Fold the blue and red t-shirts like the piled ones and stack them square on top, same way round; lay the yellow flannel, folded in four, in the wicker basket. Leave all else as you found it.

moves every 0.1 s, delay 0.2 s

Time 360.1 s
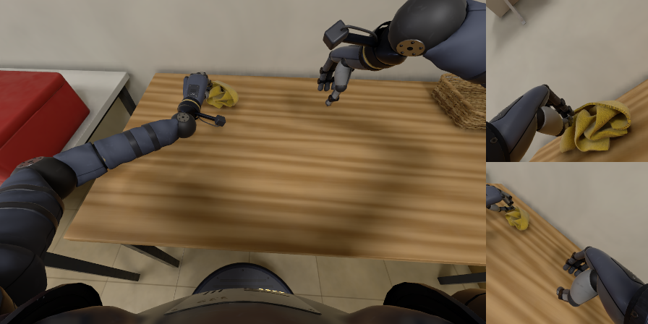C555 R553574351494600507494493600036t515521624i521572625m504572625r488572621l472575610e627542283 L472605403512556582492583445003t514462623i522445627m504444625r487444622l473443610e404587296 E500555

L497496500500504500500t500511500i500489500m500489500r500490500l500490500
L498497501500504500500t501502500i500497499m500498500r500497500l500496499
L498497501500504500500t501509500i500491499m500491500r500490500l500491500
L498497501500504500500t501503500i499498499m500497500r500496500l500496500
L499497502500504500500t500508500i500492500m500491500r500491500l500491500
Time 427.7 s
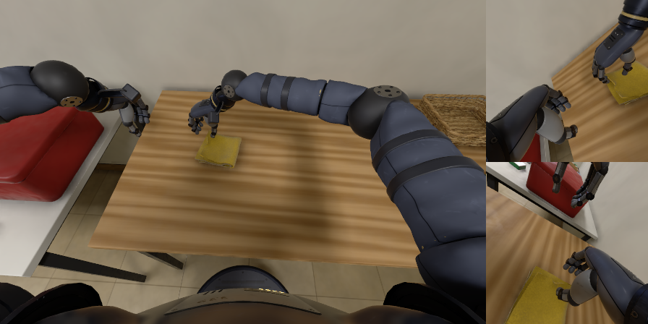C555 R472621363496600502406496534039t515520625i521574625m504574626r487574622l473576609e564562318 L432600348500600499492499400038t515479625i521427626m504427626r487427622l472425609e373537268 E500555

R526489493500510500500 L514504504499515500500m500499500l500499500
R526489493500510499500 L514504504499515500500
R526489493499510499500i500499500m500499500r500499500 L514504503499515500500i500499500r500499500e506496510
R525490493499510500500 L515505503499514500500
R525490494500510500500 L515505504499514501500
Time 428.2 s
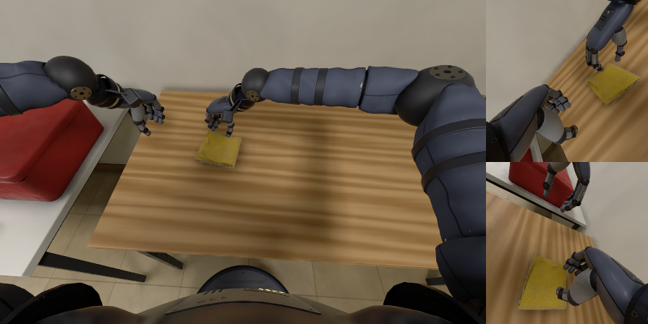C555 R487615360497600502415496552038t515521625i521573625m504573626r487574622l473576609e580552316 L439602351499600497464496407039t515480624i521427626m504426626r487426622l472424609e375537273 E500555

R525491494500510500500e523489491 L516506504499514501500
R525491494500509500500l500499500e521489491 L516505504499514500500
R524492493499509500500e521490490 L516506503499513500500
R524492493499509500500e519492490 L516506503500513500500t500501500
R524492493499509499500e518495490 L516506503499513501500
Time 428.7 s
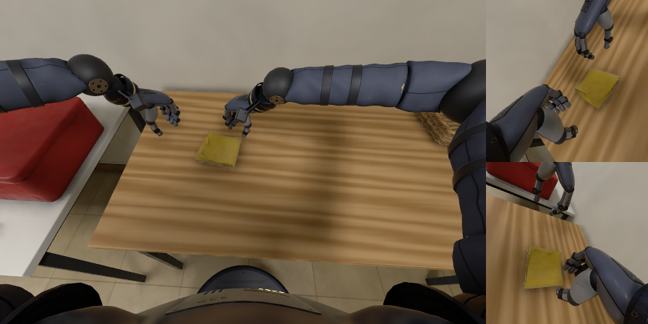C555 R500611356497600503425496566037t515521625i521572625m504572626r487573622l473575609e592546312 L448605353496600495441494420039t515480624i521426626m504426626r487425622l472424609e380536280 E500555

R524492494500509499500e519495489 L517505504499514501500
R525493494500510500500 L518507504499515501500
R525493493499510500500 L520508504500516501500
R525492493499510500500 L522508504500517501500
R526493492499509499500 L522509505500517501500
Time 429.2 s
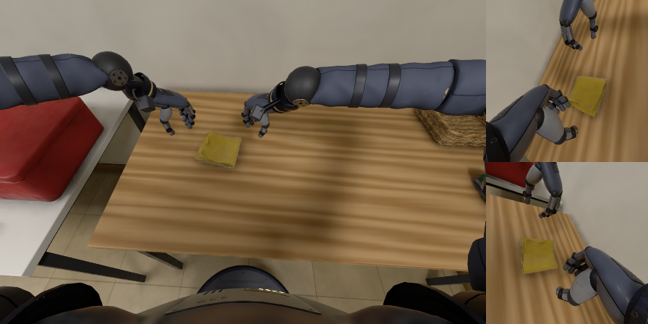C555 R513606353497600503439496579037t515521625i521572625m504572626r487573622l472575609e603543306 L457608355493600495422491438040t515481624i521426626m504426626r487425622l472424609e385537288 E500555

R526493492499510499500 L523510505499518502500e520506520
R526493492499510499500 L524510504499519502500
R526493492499510500500 L525510504500519502500
R525494492499510500500 L524511504500519501500
R524494492499510499500 L524511505500519501500
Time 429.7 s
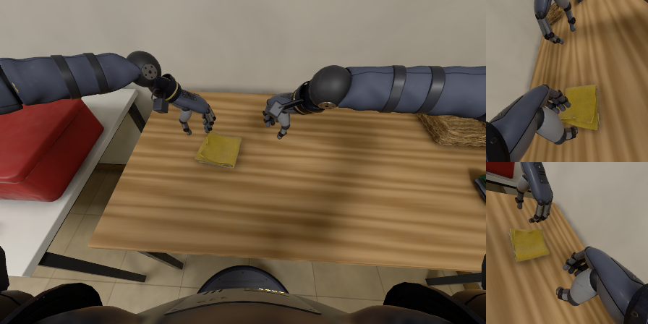C555 R527602349498600502454498589037t515521625i521572625m504572626r487573622l472575609e613542298 L469613357489599497406488468040t515481624i521426626m504426626r487425622l472424609e395542299 E500555

R523494492499509499500e512495486 L523512505500518502500
R522494493499509499500e512494486 L522512503500516502500
R521494493499509499500 L522512502500515502500
R520495492499508499500 L520512502500513502500
R518495494500507500500 L518513502500511501500
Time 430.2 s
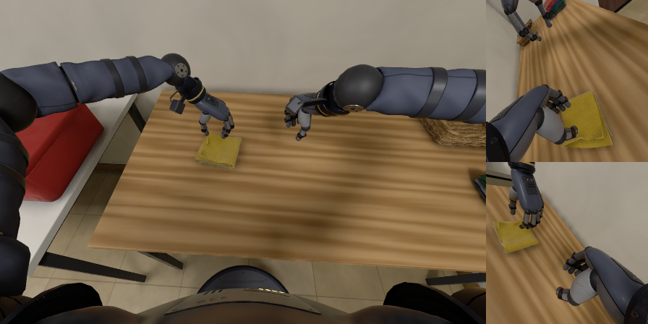C555 R540599345499600501471499596037t515521625i521572625m504572626r487573622l472575609e621540290 L481620360485599501401485500040t515481624i521426626m504426626r487425622l472424609e409549308 E500555

R516496494500507500500 L515513502500509501500
R514497495499506500500 L513513501500507501500e520506508
R512497495499505499500 L511512500500504501500
R510498496500505499500 L509513499500502501500
R509498496500504500500 L507513498
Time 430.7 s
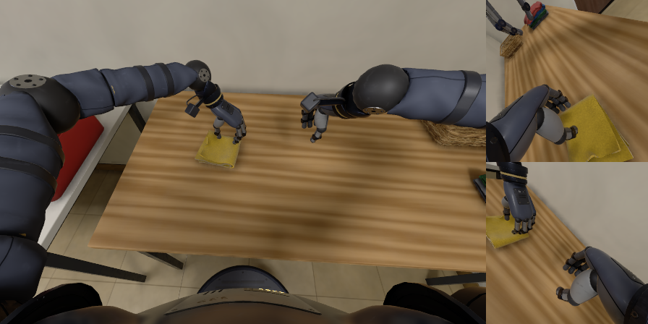C555 R549597342499600500483500599037t515521625i521572625m504572626r487573622l472575609e627540284 L490627361483599503403483518040t515481624i521426626m504426626r487425622l472424609e421554313 E500555

R508498496500504500500 L507513499501500501500
R507498496500503500500 L506514499
R506498497500503500500 L505515499
R505498498500503500500 L504515499
R504498498 L504514499
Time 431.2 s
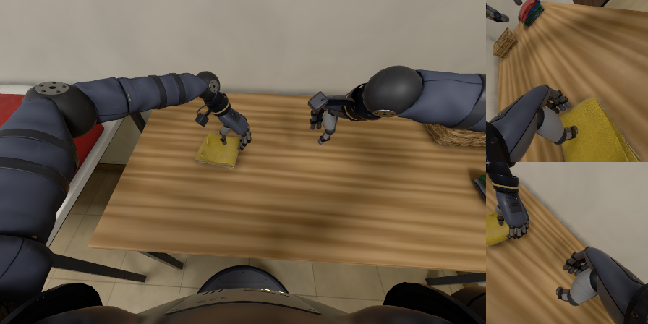C555 R554596339499600500490500600037t515521625i521572625m504572626r487573622l472575609e629541280 L494634360482598504403481518040t515481624i521426626m504426626r487425622l472424609e425558315 E500555

R503499498500501500500 L503512499
R501500498500501500500 L501508500500500501500
R500500499
L500501499
hold
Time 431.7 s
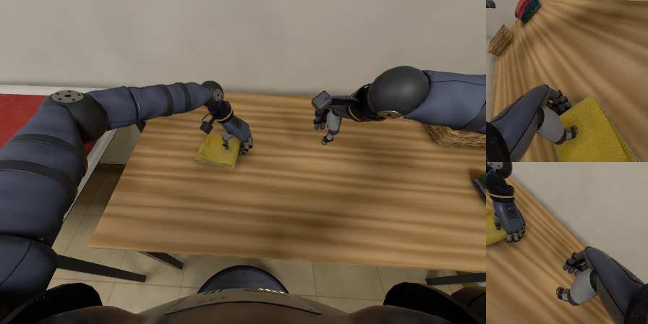C555 R555596339499600500494500600037t515521625i521572625m504572626r487573622l472575609e630541278 L495640360481598503404480518040t515481624i521426626m504426626r487425622l472424609e428562315 E500555

hold
L500500500
L500503500
L500506500
R500500500 L500504500
L500500500
L500500500
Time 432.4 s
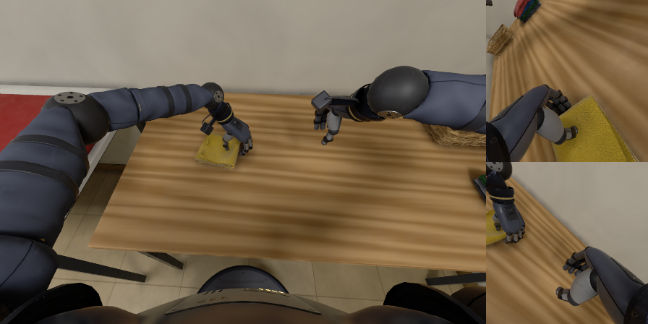C555 R555596339499600500494500600037t515521625i521572625m504572626r487573622l472575609e630541278 L495642360481598503404480518040t515481624i521426626m504426626r487425622l472424609e428563315 E500555

Lt501500500
hold
L499502500
hold
hold
hold
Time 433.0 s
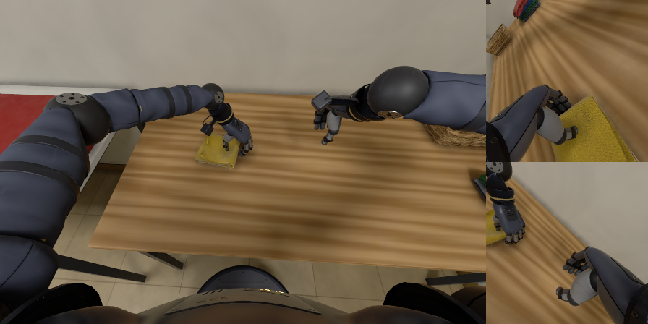C555 R555596339499600500494500600037t515521625i521572625m504572626r487573622l472575609e630541278 L495642360481598503404480518040t515481624i521426626m504426626r487425622l472424609e429564315 E500555

L499501500t501499500
L498501500
L497502500t501497500i500503500m500502500r500507500l500507500
L497502500t501488498i500507499m500504499
L497502500t500499500i500502500m500501500r500505500l500505500
L498501500t501487498i500507499m500504499r500503500l500503500
L499502500t503474492i500514497m500508498r500503500
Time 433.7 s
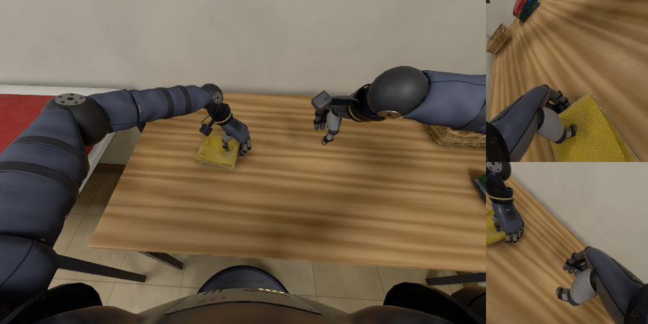C555 R555596339499600500494500600037t515521625i521572625m504572626r487573622l472575609e630541279 L494642360480598504404480518032t515476624i521430625m504429625r487431622l472430609e428564315 E500555

L498502501t505461483i499521493m501512496l500502500
L498502500t504466484i499519493m501512497r500504500l500504500
L497502500t503476488i499516494r500505500l500505500
Lt504475488i500518494m500508498
L498503501m500508498r500504500l501504500
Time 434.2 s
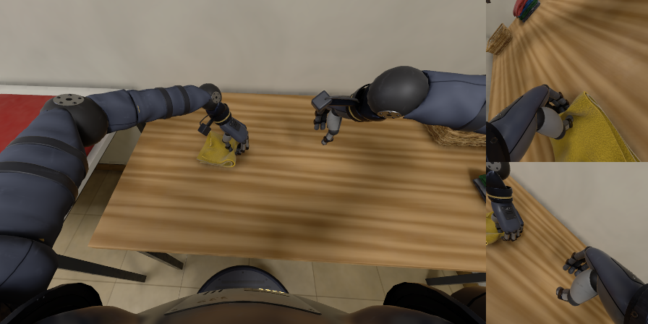C555 R555596339499600500494500600037t515521625i521572625m504572626r487573622l472575609e630541279 L493642360481598504404480518007t516459620i520438624m505437623r487436622l472434609e427564315 E500555

L498503501t504474486i500520493m500509497r500504500
Lt504473486i499521492m500510497l500503500
Lt504472485i499522492m500511497r500503499l500503500
hold
Li499523491m500511496r500503499l500502500
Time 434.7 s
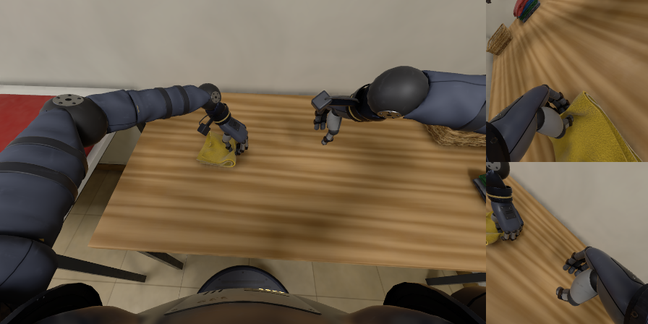C555 R555596339499600500494500600037t515521625i521572625m504572626r487573622l472575609e630541279 L493642361481598504404481518006t516458621i521437625m504438624r487441622l472439609e427564315 E500555

Lt504471484m500512496
Lt504470484i499523491l500501500
Ll500501500
Lt505470483i502524490m501511495r501502500l500501500
Lt505469483m501512495r501503500l500502500
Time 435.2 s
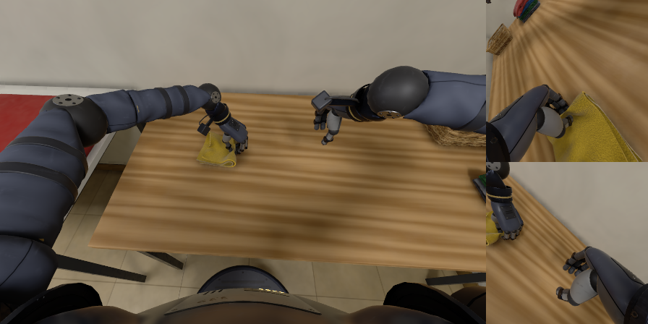C555 R555596339499600500494500600037t515521625i521572625m504572626r487573622l472575609e630541279 L493642361481598503404481518005t515458621i517438625m503440625r487443621l472442609e427564315 E500555

Li504524491
Lr500502500
Lm502512495
Lt504468482i500525490r500502500l500501500
Lm501513495
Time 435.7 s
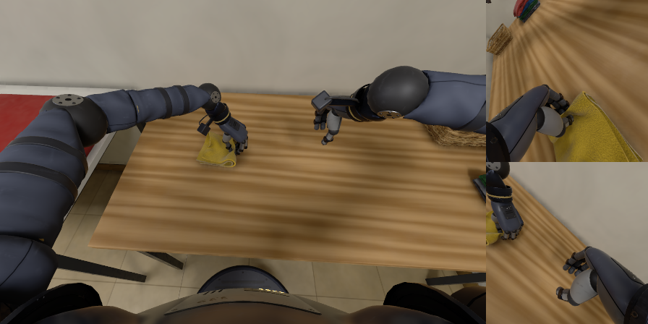C555 R555596339499600500494500600037t515521625i521572625m504572626r487573622l472575609e630541279 L493642361481598504404481518004t517458622i521438626m503440625r488445622l472444609e427564315 E500555

L498501500
L498497500i503526490l500501500
L497492501t505467481r500502500
L496488501i503526489m502512494l500501500
L496485501500500499500t505466481m502512494l500501500
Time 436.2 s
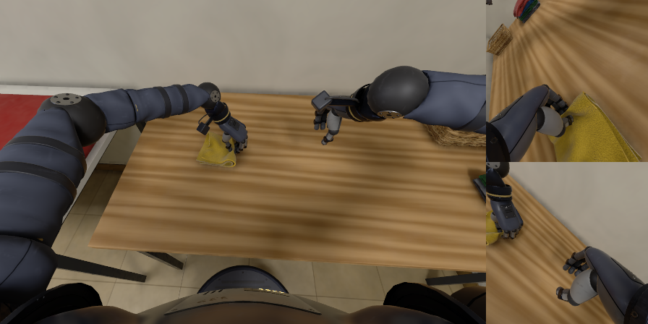C555 R555596339499600500494500600037t515521625i521572625m504572626r487573622l472575609e630541279 L493641360481598503404480519003t515459622i516439626m502442625r488446622l472445609e427564314 E500555

L496484500i502526489
L495484501500500499500r500501499
L494484501t502466480m502512494l500501500
L494484501500500499500r500501500
L493485501499500498500r500501500
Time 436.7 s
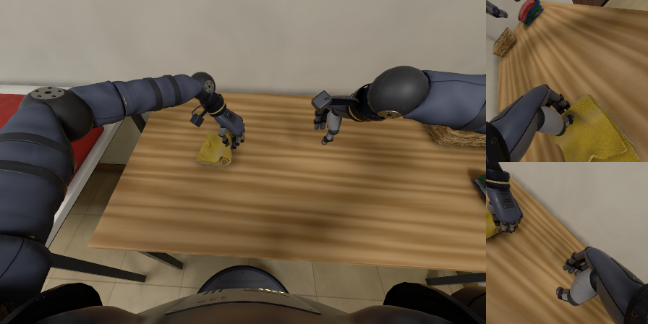C555 R555596339499600500494500600037t515521625i521572625m504572626r487573622l472575609e630541278 L490633361482598504403482518003t518458622i520439626m503443625r488448622l472446609e423560314 E500555

L494487501
L495490501e496493499
L497494501e498494499
Le499497499
L500500500
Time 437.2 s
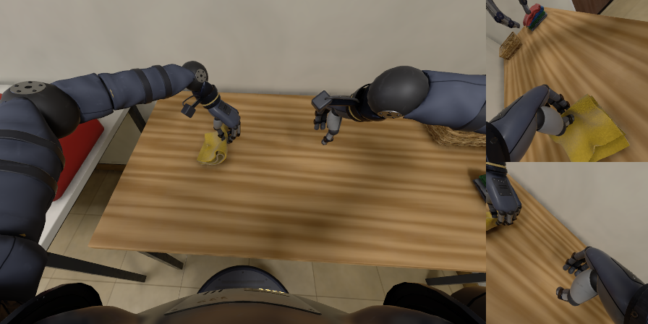C555 R555596339499600500494500600037t515521625i521572625m504572626r487573622l472575609e630541278 L487627361484599503403484519002t518458622i520439626m504443625r487449622l472447609e419557313 E500555

hold
L500499500500500499500
hold
hold
hold
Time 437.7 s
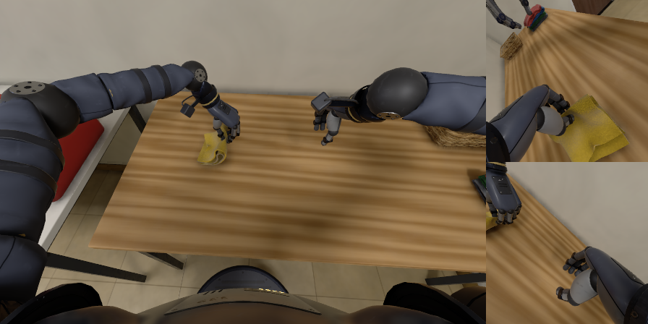C555 R555596339499600500494500600037t515521625i521572625m504572626r487573622l472575609e630541278 L487627361485599503403485519002t518458622i520439626m504443625r487449622l472447609e419557313 E500555

L498496500
L496491500500500499500
L495485501
L494482501499500498500
L494481501499499497500
L495481501499499497500
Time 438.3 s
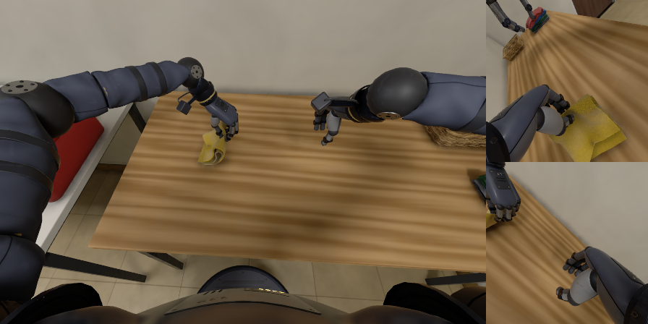C555 R555596339499600500494500600037t515521625i521572625m504572626r487573622l472575609e630541278 L486623362486599503403486519002t518458622i520439626m504443625r487449622l472447609e417556312 E500555

L497481501499500497500
L498480500500500497500e495492499
L498480500500500497500e494491497
L499481500499500496500e496493498
L499485500i499527488
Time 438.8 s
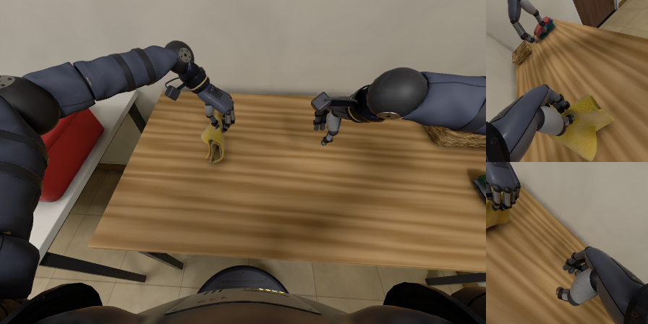C555 R555596339499600500494500600037t515521625i521572625m504572626r487573622l472575609e630541278 L484613362492600502402492518002t518458622i520439626m504443625r487449622l472447609e413552311 E500555

L499490500499500498500m501513494
L500494500
hold
Lt502466480
L500500500
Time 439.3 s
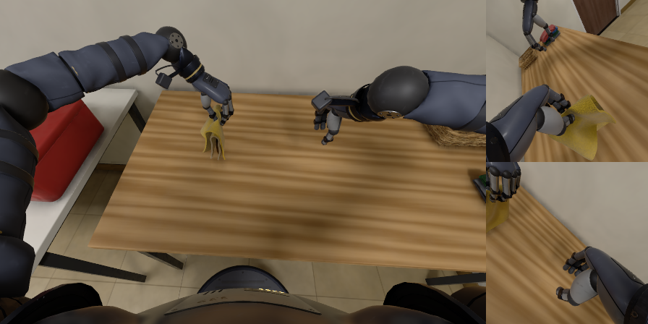C555 R555596339500600500494500600037t515521625i521572625m504572626r487573622l472575609e630541278 L484606362496600500402496518003t519458622i523439627m504442626r487449622l472447609e412550310 E500555

hold
Lr500501500
hold
hold
hold
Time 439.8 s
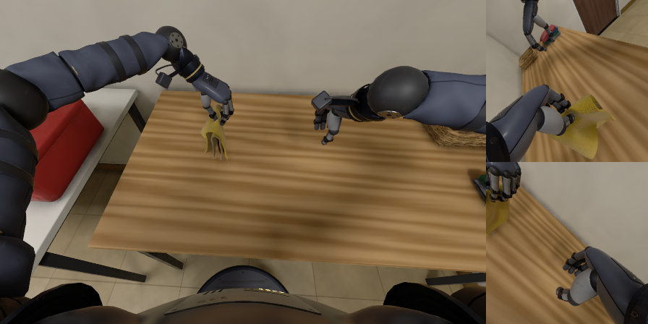C555 R555596339499600500494500600037t515521625i521572625m504572626r487573622l472575609e630541278 L484605362496600500402496518002t519458622i523439627m504442626r487449622l472447609e412550310 E500555

hold
hold
hold
hold
hold
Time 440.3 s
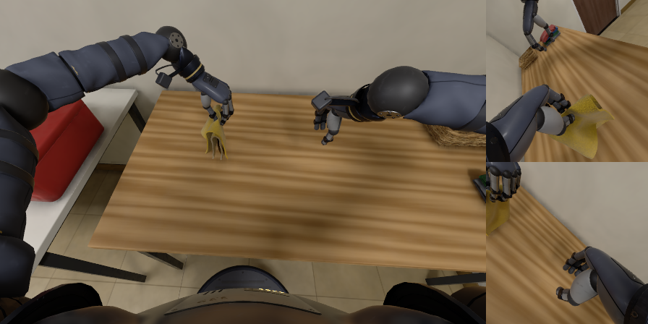C555 R555596339499600500494500600037t515521625i521572625m504572626r487573622l472575609e630541278 L484605362496600500402496518002t519458622i523439627m504442626r487449622l472447609e412550310 E500555

hold
hold
hold
hold
hold
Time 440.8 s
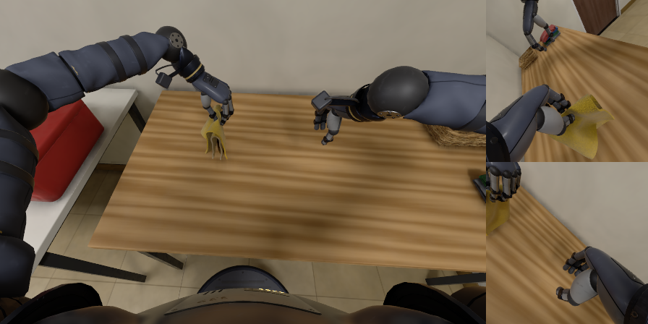C555 R555596339499600500494500600037t515521625i521572625m504572626r487573622l472575609e630541278 L484606362496600500402496518002t519458622i523439627m504442626r487449622l472447609e412550310 E500555

hold
hold
hold
hold
hold
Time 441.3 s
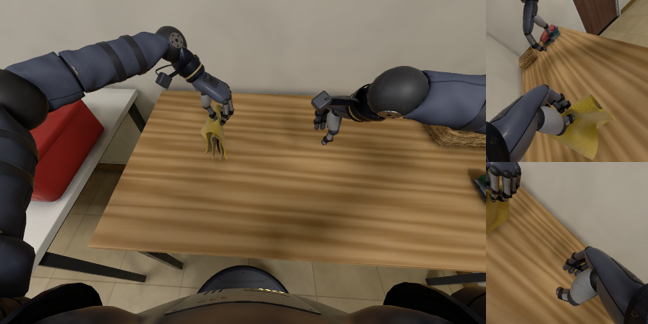C555 R555596339499600500494500600037t515521625i521572625m504572626r487573622l472575609e630541278 L484605362496600500402496518002t519458622i523439627m504442626r487449622l472447609e412550310 E500555

hold
hold
L498495498500497499500
L496490497500494499500
L494484495500491499500
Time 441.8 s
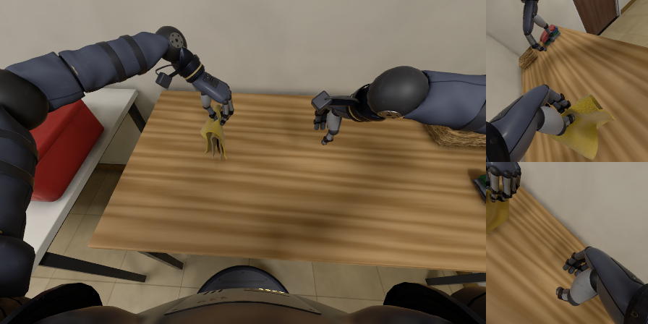C555 R555596339499600500494500600037t515521625i521572625m504572626r487573622l472575609e630541278 L484605362496600500402496518002t519458622i523439627m504442626r487449622l472447609e412550310 E500555

L493481493500489498500
L493480493500489498500
L493481494500489499500e483487488
L493482494500488499500e484486488
L493483494500488499500e485488488
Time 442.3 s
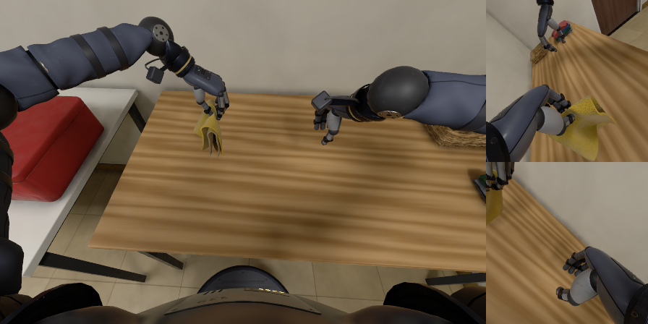C555 R555596339499600500493500600037t515521625i521572625m504572626r487573622l472575609e630541278 L481597359499600500400499502002t519458622i523439627m504442626r487449622l472447609e404546305 E500555

L492485494500488499500e486489488
L492485494500488500500e487489488
L493486494500488500500e489489489
L493487494500489500500e489488488
L492487494500489500500
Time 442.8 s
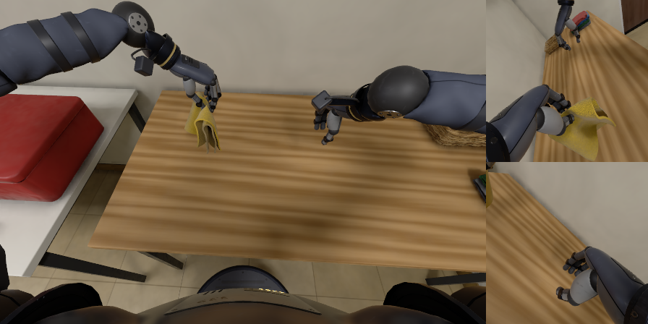C555 R555595339499600500494500600037t515521625i521572625m504572626r487573622l472575609e630541278 L477588356500600500402500480002t518457622i523439627m504442626r487449622l472447609e396539299 E500555

L492487495500488500500
L492488495499488500500
L492488495500488500500
L492489495500488500500
L492490495500488500500
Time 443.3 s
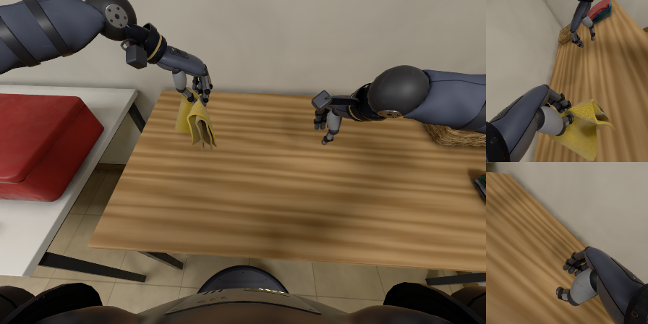C555 R555595339499600500494500600037t515521625i521572625m504572626r487573622l472575609e630541278 L473582353500600500409500459002t517458622i523439627m504442626r487449622l472447609e391533293 E500555

L492491495500488500500
L492492495500488500500
L494493496500490500500e496491491
L496495498500494500500e498492494
L498498499500497500500
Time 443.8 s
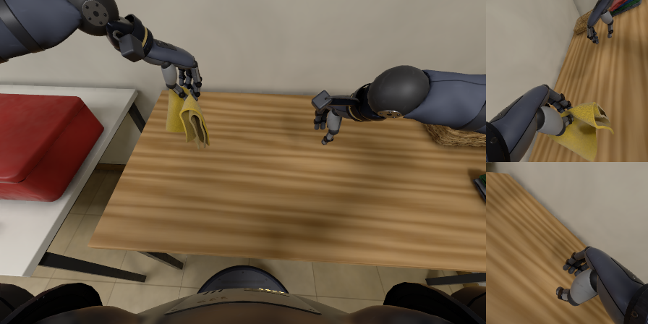C555 R555595339499600500494500600037t515521625i521572625m504572626r487573622l472575609e630541278 L468577351500600501420501440002t516458622i523440626m504441626r487448622l472447609e387529287 E500555

hold
hold
Lt505466480
hold
Ll500501500
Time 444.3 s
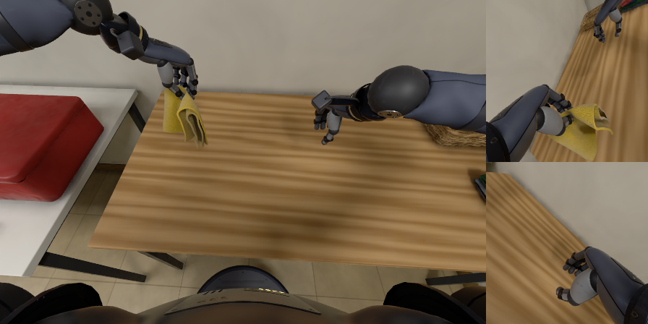C555 R555595339499600500494500600037t515521625i521572625m504572626r487573622l472575609e630541278 L467575350501600501424501435002t516458622i523440626m504441626r487448622l472447609e386527285 E500555

hold
hold
hold
hold
hold
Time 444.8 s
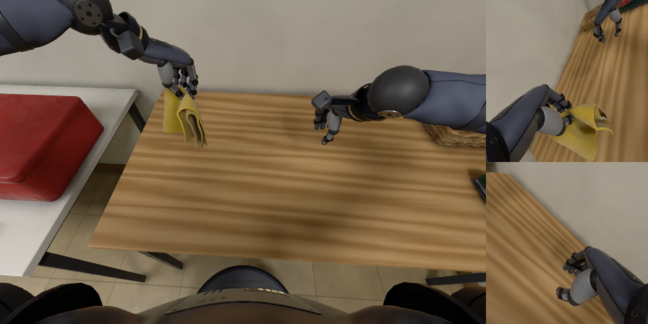C555 R555595339499600500494500600037t515521625i521572625m504572626r487573622l472575609e630541278 L467575350500600501424501435002t516458622i523440626m504441626r487448622l472448609e386527285 E500555

hold
hold
hold
B499500495
B498500487
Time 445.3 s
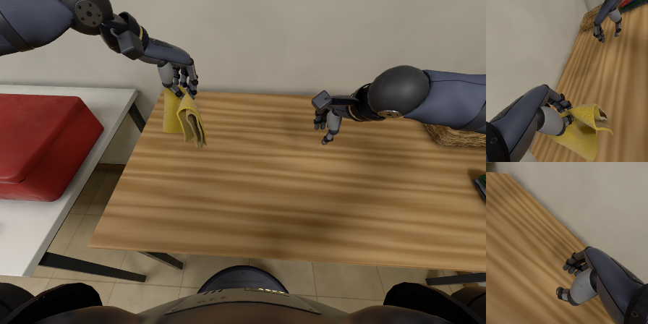C555 R555595339499600500494500600037t515521625i521572625m504572626r487573622l472575609e630541278 L467575350500600501424501435002t516458622i523440626m504441626r487448622l472448609e386527285 E500555

B496500476
R502500499 L502499500 B494500466
B492500456
R501500499500501500500 B490500448
R501500499 B488501440
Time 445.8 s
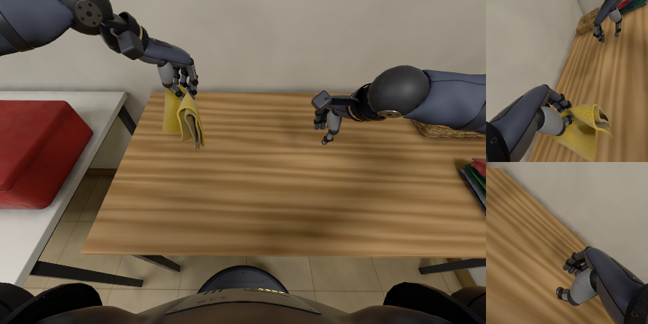C555 R555595339500600500494500600037t515521625i521572625m504572626r487573622l472575609e630541278 L467576350501600500424501435002t516458622i523440626m504441626r487448622l472448609e386527285 E500555

B487501434
L501499499 B487501428
B486501425
B485501421
R500499499 B485501419
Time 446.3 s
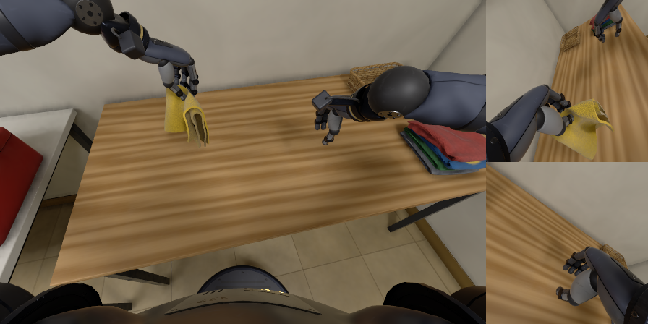C555 R556595339500600500494500600037t515521625i521572625m504572626r487573622l472575609e630541278 L468575350501600500424501435002t517458622i523440627m504442626r487449622l472448609e386527285 E500555

Li496527488 B485501418
B485501420
B485501422
B486501425
B487501430
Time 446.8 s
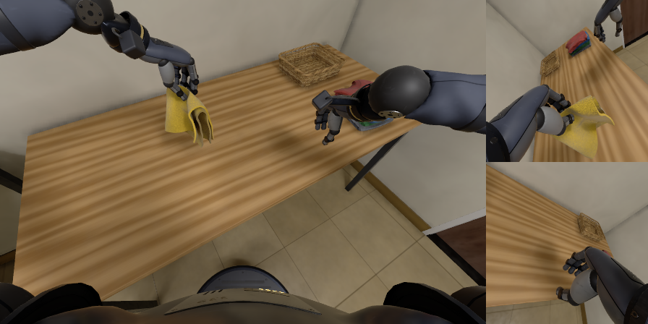C555 R556595338500600500494500600037t515521625i521572625m504572626r487573622l472575609e630541278 L468575350500600500424501435002t518457622i523439627m504442626r487449622l472448609e386527285 E500555

B488501437
B489501444
B491501452
R499500500 B492500461
L499500500 B494500471
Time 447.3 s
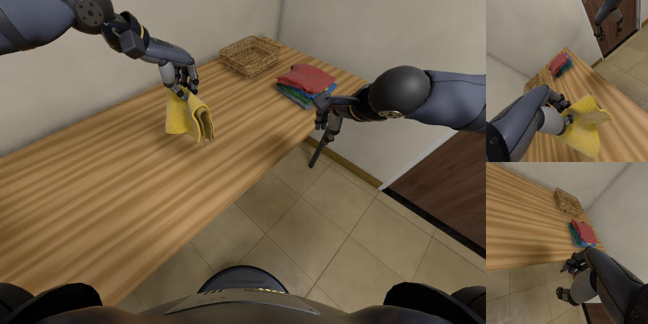C555 R556595338499600500494500600037t515521625i521572625m504572626r487573622l472575609e630541278 L468575350500600500424501435002t519457622i523439627m504442626r487449622l472448609e386527285 E500555

R498500501 L498500500 B496500480
B499500490
B500500493
L499501500 B500500486
R500500500500499500500 B500500473
